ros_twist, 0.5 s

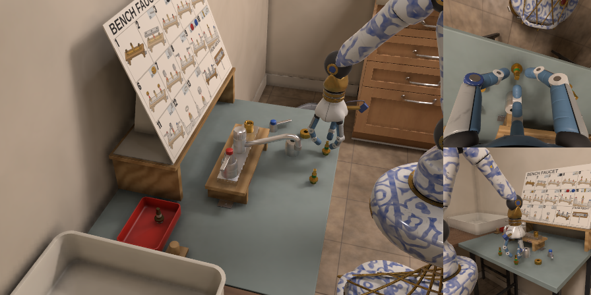R 349 -163 52, 0 1 -100, 37 93 1, 31, tips 0 -23 146, 21 12 146, -20 12 146. Base. Camera 463 954 871, 14 -78 -61, -99 -17 -2

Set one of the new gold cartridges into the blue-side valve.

twist: {linear: {x: 0.000, y: -0.001, z: -0.031}, angular: {x: -0.01, y: 0.01, z: -0.49}}
gripper: {position: 0.031}
thumb: {thumb_x: 0.000, thumb_y: 0.000, thumb_z: 0.000}
index: {index_x: 0.000, index_y: 0.000, index_z: 0.000}
middle: {middle_x: 0.000, middle_y: 0.000, middle_z: 0.000}
cmd_vel: {linear: {x: 0.000, y: 0.000}, angular: {z: 0.000}}
